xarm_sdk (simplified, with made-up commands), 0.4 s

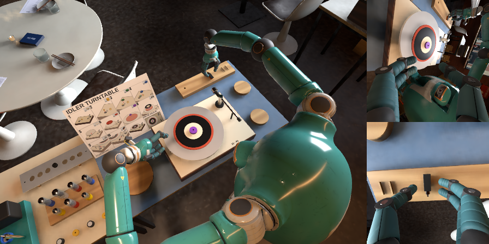R 602 -383 79, -11 3 -99, 34 94 -1, 43, tips 0 -31 145, 12 29 146, -12 29 147. L 430 188 281, -4 -77 -64, -2 -64 77, 44, tips 0 31 145, 12 -30 147, -12 -30 146. Base. Camera 112 384 1063, 35 -35 -87, -76 -65 -4
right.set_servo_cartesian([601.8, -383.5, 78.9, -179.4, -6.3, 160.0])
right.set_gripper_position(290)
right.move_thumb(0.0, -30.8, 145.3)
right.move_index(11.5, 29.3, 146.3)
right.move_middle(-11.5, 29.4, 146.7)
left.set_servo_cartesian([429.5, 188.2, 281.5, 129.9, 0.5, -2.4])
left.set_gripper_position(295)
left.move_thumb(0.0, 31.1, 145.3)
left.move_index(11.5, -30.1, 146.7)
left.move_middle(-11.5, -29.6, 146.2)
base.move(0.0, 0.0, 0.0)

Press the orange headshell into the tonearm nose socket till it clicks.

right.set_servo_cartesian([600.1, -384.9, 48.1, -179.3, -6.2, 159.8])
right.set_gripper_position(185)
right.move_thumb(0.0, -22.1, 145.3)
right.move_index(11.5, 21.6, 146.3)
right.move_middle(-11.5, 20.7, 146.7)
left.set_servo_cartesian([429.3, 188.2, 281.5, 129.9, 0.5, -2.4])
left.set_gripper_position(294)
left.move_thumb(0.0, 31.4, 145.6)
left.move_index(11.5, -29.7, 145.9)
left.move_middle(-11.5, -29.8, 146.1)
base.move(-0.1, 0.0, 0.0)
